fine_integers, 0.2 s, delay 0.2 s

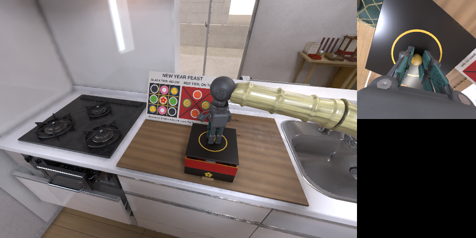R 647 -78 161, 0 0 -100, 99 16 0, 23. Base. Camera 136 10 648, 78 10 -61, 13 -99 0
64735,-7821,16145,-20306,-23962,23,2306,0,0,0

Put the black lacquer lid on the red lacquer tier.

64687,-7812,14788,-20309,-23968,18,1738,2,0,2
